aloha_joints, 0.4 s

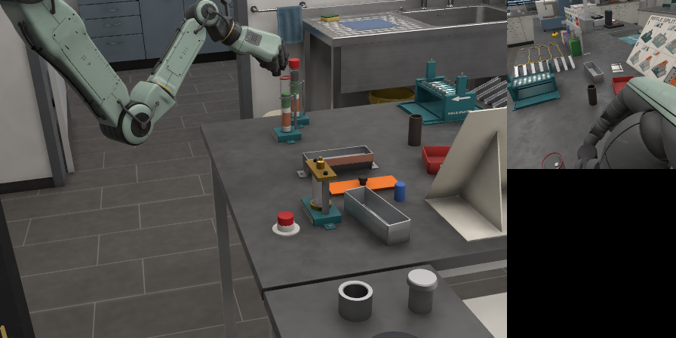R joints -13 24 107 -28 -85 80, 752 69 238, 58 28 -77, 45 -89 1, 8, tips 20 37 148, 21 73 150, 8 54 76, -14 51 68. Torso joints 745. Base. Camera -282 -1165 647, 55 73 -41, 78 -62 -5
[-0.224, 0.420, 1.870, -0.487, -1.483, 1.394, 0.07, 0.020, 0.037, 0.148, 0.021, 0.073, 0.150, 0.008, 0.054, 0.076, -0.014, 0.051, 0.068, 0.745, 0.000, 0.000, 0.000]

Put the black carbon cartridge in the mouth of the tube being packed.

[-0.224, 0.470, 1.801, -0.476, -1.488, 1.381, 0.00, 0.026, 0.077, 0.129, 0.029, 0.033, 0.129, 0.008, 0.054, 0.076, -0.014, 0.051, 0.068, 0.745, 0.000, 0.000, 0.000]
